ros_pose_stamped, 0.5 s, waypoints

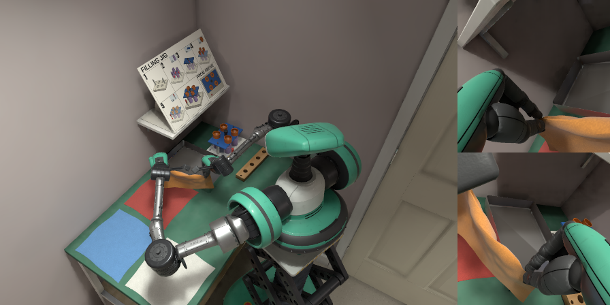R 431 134 182, 19 9 -98, 93 -33 15, 0, tips 14 39 126, 16 52 126, 6 45 63, -10 43 56, -22 42 51. L 573 254 182, 34 -16 -93, -85 37 -37, 0, tips 14 -38 126, 16 -53 126, 6 -45 63, -10 -43 56, -22 -42 50. Base. Camera -395 659 1273, 56 -44 -70, -61 -79 1
right_pose: {position: {x: 0.4312, y: 0.1340, z: 0.1820}, orientation: {x: 0.809, y: 0.578, z: 0.101, w: 0.020}}
right_gripper: {position: 0.0000}
right_thumb: {thumb_x: 0.0135, thumb_y: 0.0391, thumb_z: 0.1255}
right_index: {index_x: 0.0165, index_y: 0.0518, index_z: 0.1257}
right_middle: {middle_x: 0.0064, middle_y: 0.0453, middle_z: 0.0626}
right_ring: {ring_x: -0.0103, ring_y: 0.0432, ring_z: 0.0559}
right_little: {little_x: -0.0220, little_y: 0.0416, little_z: 0.0508}
left_pose: {position: {x: 0.5725, y: 0.2536, z: 0.1822}, orientation: {x: -0.540, y: 0.820, z: -0.161, w: 0.098}}
left_gripper: {position: 0.0000}
left_thumb: {thumb_x: 0.0139, thumb_y: -0.0381, thumb_z: 0.1257}
left_index: {index_x: 0.0162, index_y: -0.0534, index_z: 0.1261}
left_middle: {middle_x: 0.0062, middle_y: -0.0447, middle_z: 0.0629}
left_ring: {ring_x: -0.0101, ring_y: -0.0432, ring_z: 0.0559}
left_little: {little_x: -0.0218, little_y: -0.0419, little_z: 0.0505}
base: {forward: 0.0000, left: 0.0000, turn_left: 0.000}

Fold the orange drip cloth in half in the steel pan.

right_pose: {position: {x: 0.4334, y: 0.1500, z: 0.1800}, orientation: {x: 0.811, y: 0.576, z: 0.101, w: 0.024}}
right_thumb: {thumb_x: 0.0159, thumb_y: 0.0538, thumb_z: 0.1208}
right_index: {index_x: 0.0181, index_y: 0.0392, index_z: 0.1213}
right_middle: {middle_x: 0.0064, middle_y: 0.0454, middle_z: 0.0626}
right_ring: {ring_x: -0.0104, ring_y: 0.0433, ring_z: 0.0558}
right_little: {little_x: -0.0215, little_y: 0.0415, little_z: 0.0508}
left_pose: {position: {x: 0.5783, y: 0.2643, z: 0.1802}, orientation: {x: -0.533, y: 0.824, z: -0.165, w: 0.097}}
left_thumb: {thumb_x: 0.0155, thumb_y: -0.0535, thumb_z: 0.1201}
left_index: {index_x: 0.0185, index_y: -0.0393, index_z: 0.1213}
left_middle: {middle_x: 0.0062, middle_y: -0.0443, middle_z: 0.0632}
left_ring: {ring_x: -0.0102, ring_y: -0.0428, ring_z: 0.0554}
left_little: {little_x: -0.0213, little_y: -0.0416, little_z: 0.0510}
